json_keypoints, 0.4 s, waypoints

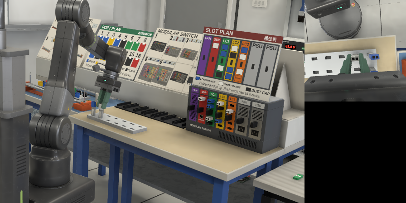R 462 74 69, -33 8 -94, 21 98 0, 19. Base. Camera -1108 -1046 574, 85 47 -24, 50 -86 7
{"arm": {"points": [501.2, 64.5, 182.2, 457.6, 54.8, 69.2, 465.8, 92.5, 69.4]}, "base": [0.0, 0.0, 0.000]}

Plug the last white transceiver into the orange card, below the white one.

{"arm": {"points": [499.3, 59.0, 210.3, 459.6, 57.9, 96.7, 463.8, 77.4, 96.8]}, "base": [0.1, 0.0, 0.000]}
